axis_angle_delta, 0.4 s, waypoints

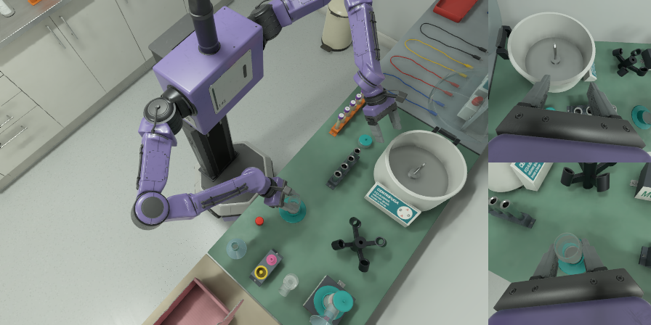R 496 -125 93, 61 32 -73, 47 -88 0, 45. L 612 237 226, 68 -15 -72, -22 -98 0, 72. Base. Camera 645 -454 1202, -32 28 -91, 76 65 -7

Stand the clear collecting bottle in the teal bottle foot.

right position: 0.0 0.0 -1.8; rotation: -0.99 0.17 0.01 0.1; gripper: 4.3
left position: 0.0 0.0 0.0
base: 0.0 0.0 0.0
